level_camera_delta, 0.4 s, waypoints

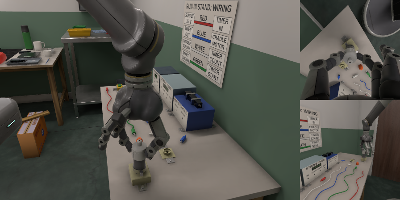R -21 340 415, 0 100 0, -90 0 43, 33, tips 0 -29 175, 30 95 176, 0 27 177, -30 96 176. Camera 1221, 1 44 90, 100 -2 0

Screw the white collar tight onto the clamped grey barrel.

R500500500500510500485t500519494i500500499m500472489r500500500
